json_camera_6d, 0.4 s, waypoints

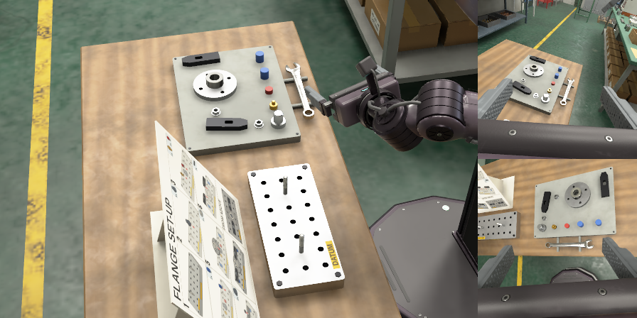R 160 -534 1682, -42 86 28, -21 -39 90, 110. L 183 -143 1354, -34 -43 84, 90 -40 17, 110. Base. Camera 1208, -4 -70 -71
{"right": {"position": [0.160, -0.534, 1.682], "rotation": [-0.882, -0.317, -0.348, -0.212, -0.392, 0.895], "gripper": 0.110}, "left": {"position": [0.183, -0.143, 1.354], "rotation": [-0.260, -0.812, -0.523, 0.903, -0.396, 0.167], "gripper": 0.110}, "base": [0.000, 0.000, 0.000]}

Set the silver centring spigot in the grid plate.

{"right": {"position": [0.161, -0.537, 1.685], "rotation": [-0.882, -0.318, -0.347, -0.212, -0.389, 0.896], "gripper": 0.110}, "left": {"position": [0.184, -0.147, 1.357], "rotation": [-0.259, -0.814, -0.520, 0.903, -0.395, 0.169], "gripper": 0.110}, "base": [0.010, 0.021, 0.012]}
